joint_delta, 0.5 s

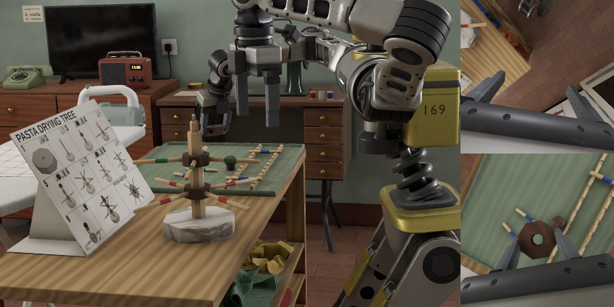R joints 115 78 -119 109 -109 87 95, 420 -460 941, 16 -36 -92, -89 -45 2, 57. L joints 6 117 22 115 -53 101 -122, 300 345 1135, 0 0 -100, -42 91 0, 110. Torso joints 380. Base. Camera 301 1658 1391, 4 -97 -24, -100 -3 -4

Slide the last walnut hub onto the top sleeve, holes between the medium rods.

R541390555650597533555490 B500500500
